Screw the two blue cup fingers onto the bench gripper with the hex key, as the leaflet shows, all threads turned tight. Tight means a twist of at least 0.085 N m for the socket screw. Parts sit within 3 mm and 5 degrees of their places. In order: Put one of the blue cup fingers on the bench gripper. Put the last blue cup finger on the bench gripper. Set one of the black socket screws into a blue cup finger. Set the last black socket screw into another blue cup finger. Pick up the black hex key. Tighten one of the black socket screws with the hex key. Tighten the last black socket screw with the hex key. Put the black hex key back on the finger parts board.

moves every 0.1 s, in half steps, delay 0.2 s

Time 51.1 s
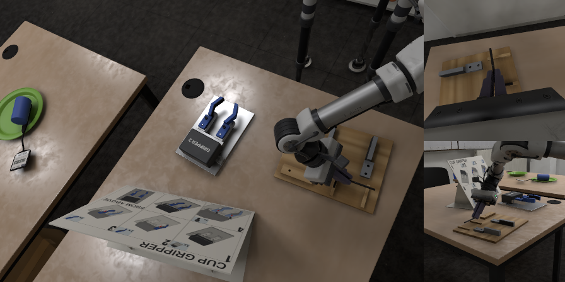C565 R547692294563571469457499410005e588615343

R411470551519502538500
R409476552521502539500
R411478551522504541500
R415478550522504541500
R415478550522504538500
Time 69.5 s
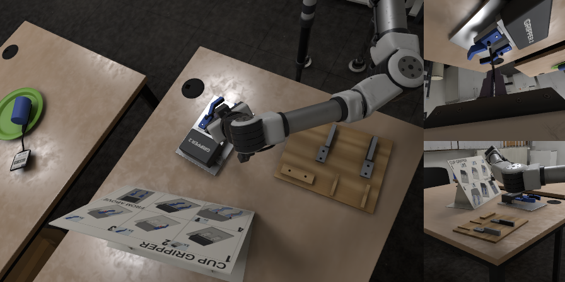C565 R466673341462571560415499447005e571648340

hold
R504504492
R508508484500498500500
R506508491
R500508503
R496506508
R497506507
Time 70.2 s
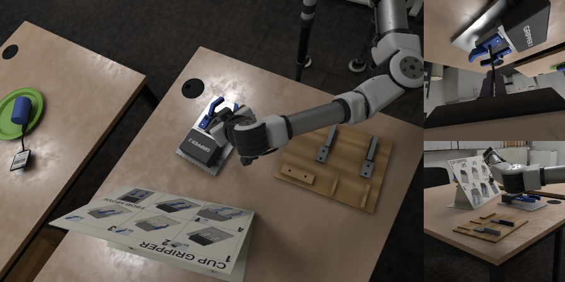C565 R467674339461571559416499446005e571649340

R498508504
R500508500
R500508500
hold
hold
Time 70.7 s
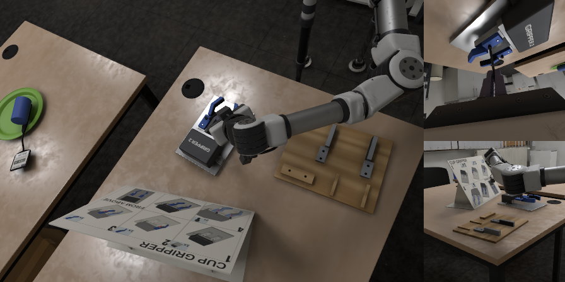C565 R467675340461570559416499446005e572649340

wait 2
R498498501500490497500
R498488501500476497500
R498486501502458499500
R497488500502444499500
R497496500500450500500
R498496501500468500500
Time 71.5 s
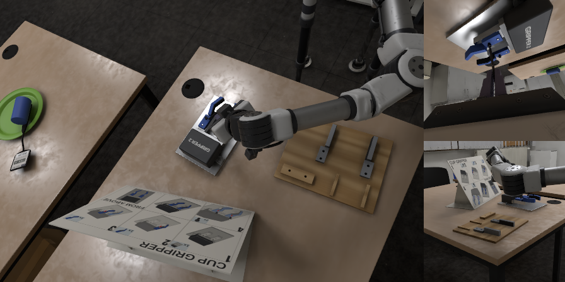C565 R466673340455571555423500437005e578649340

R500500500501484502500
hold
R500500500500500500500
hold
hold
